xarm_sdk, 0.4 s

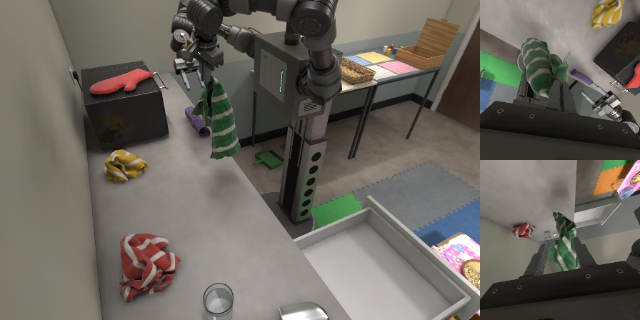R 465 -53 1248, 0 77 -63, -100 0 0, 50. L 494 175 1373, -5 -32 -95, 39 -88 27, 4. Camera 766 1016 1739, -33 -70 -63, -90 43 0
right.set_servo_cartesian([464.8, -53.5, 1247.7, 179.8, 50.7, -90.0])
right.set_gripper_position(388)
left.set_servo_cartesian([493.5, 174.9, 1372.5, 164.0, 9.5, 21.5])
left.set_gripper_position(29)

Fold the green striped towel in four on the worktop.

right.set_servo_cartesian([470.4, -28.2, 1245.2, 180.1, 62.2, -89.7])
left.set_servo_cartesian([491.7, 174.7, 1371.8, 163.3, 4.2, 7.4])
left.set_gripper_position(20)
